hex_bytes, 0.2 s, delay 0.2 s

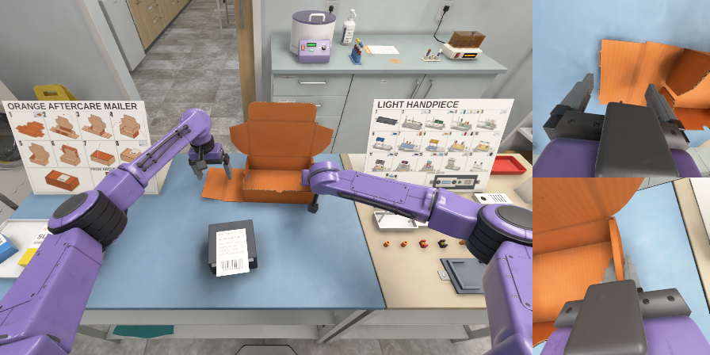R 157 597 523, 3 75 66, 100 0 -4, 13. L -175 585 528, 9 100 -1, 99 -9 -6, 94. Base. Head 0 49. Camera 629, 0 75 66, 100 0 0

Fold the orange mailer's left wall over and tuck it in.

800800800800800800E88800800800800800800000800800800800800
